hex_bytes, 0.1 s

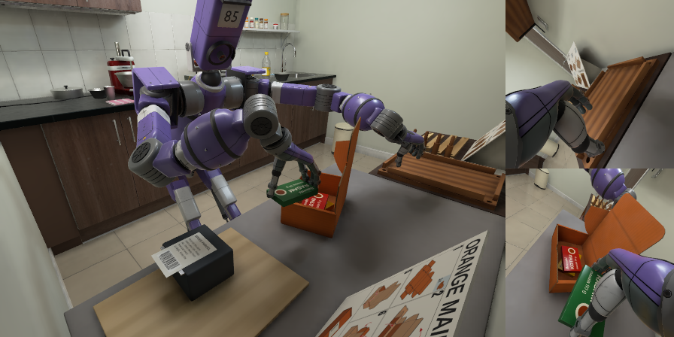R 95 323 571, -1 100 -2, 86 2 51, 96, tips 15 -15 122, 21 107 124, 4 106 125, -12 106 121. L 554 366 850, 23 93 29, -91 31 -29, 63, tips 15 -8 124, 21 -86 126, 4 -86 125, -12 -86 122. Base. Camera 1238, 0 43 90, 100 0 0

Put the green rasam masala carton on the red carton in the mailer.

8508FD86880C7F97140C1800800800800800800800800800800800800800800800800800800581800800800800800800800800800800800800800800800
